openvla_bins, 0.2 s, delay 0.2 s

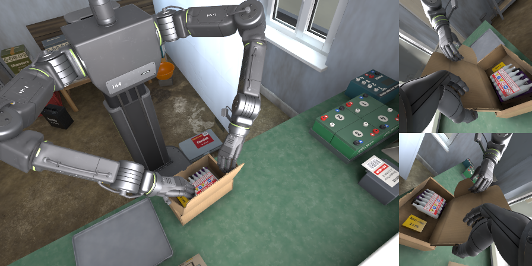R -62 196 710, 16 73 66, 93 -34 15, 51, tips 12 7 104, 18 71 105, 4 71 105, -11 71 102, -22 71 92. L 96 101 774, 16 73 67, 63 -60 50, 40, tips 11 -11 104, 18 -63 105, 3 -64 105, -10 -59 102, -22 -60 91. Base. Camera 1616, -8 -65 -75

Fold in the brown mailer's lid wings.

130 127 129 128 127 127 154 129 129 128 128 128 128 128 128 128 128 128 128 127 128 128 126 129 128 128 129 129 159 128 129 128 128 128 128 128 128 128 128 127 128 128 127 128 128 128 128
